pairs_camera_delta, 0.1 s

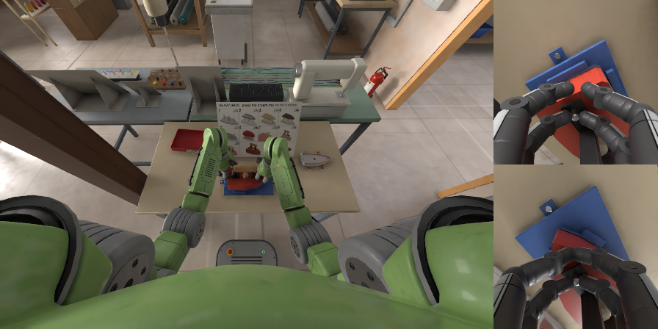R 78 57 799, -10 45 89, -48 76 -43, 0, tips 18 -6 143, 18 4 142, -18 10 144, -18 -10 144. L -88 43 808, 10 54 83, 50 -76 43, 6, tips 18 12 145, 18 -9 144, -18 -12 144, -18 12 145. Base. Head 0 60. Camera 809, 0 -50 -87

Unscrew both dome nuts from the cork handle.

R: position x=+0 y=+1 z=+1 rotation rx=-0.1 ry=+0.1 rz=+0.0 thumb thumb_x=+0 thumb_y=-2 thumb_z=+1 index index_x=+0 index_y=+2 index_z=+1 middle middle_x=+0 middle_y=-6 middle_z=-2 ring ring_x=+0 ring_y=+6 ring_z=-2 | L: position x=+0 y=+1 z=+2 rotation rx=+0.0 ry=-0.2 rz=+0.1 grip=-6 thumb thumb_x=+0 thumb_y=-13 thumb_z=-6 index index_x=+0 index_y=+18 index_z=-9 middle middle_x=+0 middle_y=+20 middle_z=-10 ring ring_x=+0 ring_y=-20 ring_z=-10 | base forward=+0 left=+0 turn_left=+0.0 | head pan=+0.0 tilt=-0.1
